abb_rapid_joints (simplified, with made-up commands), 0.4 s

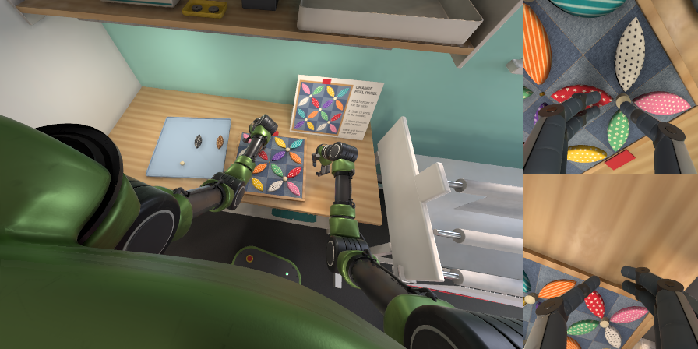R joints -12 17 83 21 -65 147, 610 -71 83, 0 0 -100, -74 -67 0, 29, tips 0 -24 145, 12 23 146, -12 23 147. L joints -3 25 64 -37 -70 -112, 656 259 46, 1 1 -100, 53 85 2, 27, tips 0 22 144, 12 -22 146, -12 -22 147. Torso joints 696. Base. Camera 92 22 882, 44 16 -89, 35 -94 0
T_ROB_R: MoveAbsJ [-12.1,16.5,82.7,21.1,-64.6,146.7], v10, fine, tool0;
T_ROB_R: g_MoveTo 29.2;
T_ROB_R: Set_thumb [0.0,-23.6,145.3];
T_ROB_R: Set_index [11.5,22.7,146.3];
T_ROB_R: Set_middle [-11.5,22.6,146.8];
T_ROB_L: MoveAbsJ [-2.6,25.2,63.5,-37.2,-69.8,-112.4], v10, fine, tool0;
T_ROB_L: g_MoveTo 26.9;
T_ROB_L: Set_thumb [0.0,21.8,144.5];
T_ROB_L: Set_index [11.5,-22.4,146.4];
T_ROB_L: Set_middle [-11.5,-22.1,146.7];
Set_torso [695.6];
Set_base [0.0,0.0,0.0];

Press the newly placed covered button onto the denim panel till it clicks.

T_ROB_R: MoveAbsJ [-12.2,16.4,83.2,21.0,-64.8,146.8], v10, fine, tool0;
T_ROB_R: g_MoveTo 29.7;
T_ROB_R: Set_thumb [0.0,-23.7,145.2];
T_ROB_R: Set_index [11.5,22.2,146.4];
T_ROB_R: Set_middle [-11.5,22.5,146.8];
T_ROB_L: MoveAbsJ [-0.2,22.7,71.3,-35.5,-75.5,-114.9], v80, fine, tool0;
T_ROB_L: g_MoveTo 29.9;
T_ROB_L: Set_thumb [0.0,25.0,146.5];
T_ROB_L: Set_index [11.5,-22.2,146.5];
T_ROB_L: Set_middle [-11.5,-22.2,146.2];
